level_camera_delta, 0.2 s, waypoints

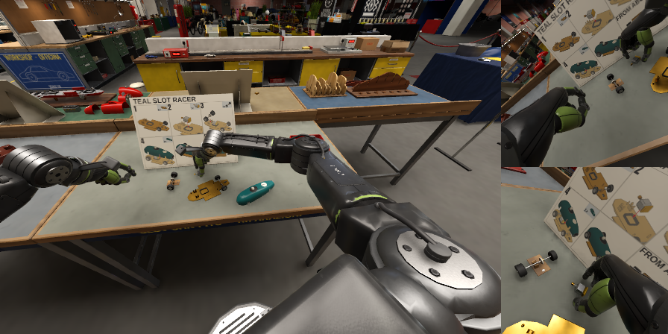R -220 502 509, -18 98 -11, -52 0 85, 26, tips 15 18 125, 15 75 125, 7 43 74, -10 40 66, -21 38 58. L -403 412 336, -1 100 0, 18 0 -98, 0, tips 33 -78 94, 29 -110 121, 6 -41 64, -10 -38 58, -22 -38 54. Base. Head -30 43. Camera 528, 0 69 73, 100 0 0

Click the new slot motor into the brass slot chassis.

R500484500500500500499t501500500i500500500m500501499r500500500l500501500 L500500500500500500500t500500501i500500500m500500500r500500500l500501501 B500500500
